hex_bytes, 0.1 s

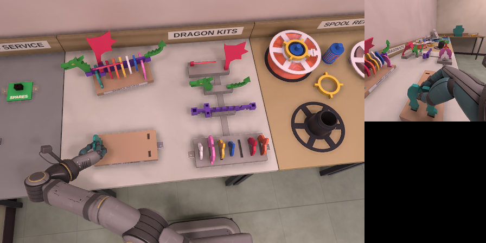R -254 885 253, -3 69 72, 100 -1 5, 2, tips 13 31 104, 18 45 106, 3 47 105. Base. Camera 981, 3 93 35, 100 -3 0

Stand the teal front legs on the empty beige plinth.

7F480080E800800800FFF800800800800800800800800800800800800
